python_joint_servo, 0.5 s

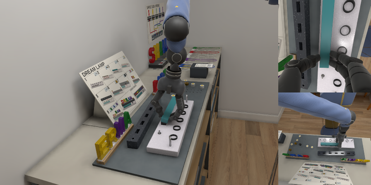R joints 105 13 -117 121 -65 -10 14, 608 42 932, 18 0 -98, -98 -3 -18, 23, tips 0 -23 176, 15 23 178, -15 23 177. Torso joints 752. Base. Camera 373 836 1392, 37 -84 -39, -92 -37 -9
arm.servo_j([1.837, 0.223, -2.050, 2.118, -1.133, -0.169, 0.237])
arm.gripper.move(0.023)
arm.move_thumb(0.000, -0.023, 0.176)
arm.move_index(0.015, 0.023, 0.178)
arm.move_middle(-0.015, 0.023, 0.177)
torso.move(0.752)
base.move(0.000, 0.000, 0.000)

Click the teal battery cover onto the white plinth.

arm.servo_j([1.819, 0.240, -2.039, 2.008, -1.117, 0.030, 0.119])
arm.gripper.move(0.009)
arm.move_thumb(0.000, 0.002, 0.165)
arm.move_index(0.015, -0.001, 0.168)
arm.move_middle(-0.015, 0.002, 0.169)
base.move(0.000, 0.000, -0.001)
